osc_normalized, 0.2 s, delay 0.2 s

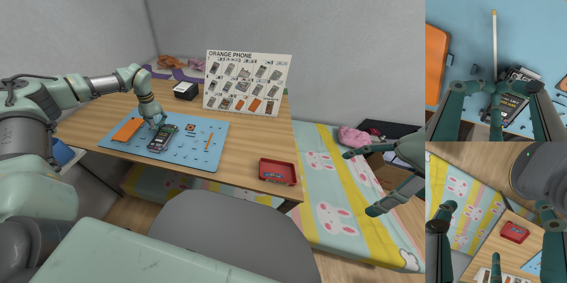R 334 -307 198, 0 0 -100, 0 100 0, 142, tips 0 -82 147, 71 41 147, -71 41 147. L 520 409 35, 0 0 -100, 82 -57 0, 0, tips 0 8 133, 8 -5 133, -6 -4 132. Base. Camera 101 21 500, 64 17 -75, 26 -97 0

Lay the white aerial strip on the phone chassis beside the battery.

[0.000, 0.000, 0.000, 0.000, 0.000, 0.000, -1.00, 0.000, 0.000, 0.000, 0.000, 0.000, 0.000, 0.000, 0.000, 0.000, -0.158, -0.122, -0.001, 0.000, 0.000, -0.160, 1.00, 0.000, 0.000, 0.000, 0.000, 0.000, 0.000, 0.000, 0.000, 0.000, 0.000, 0.000, 0.000]
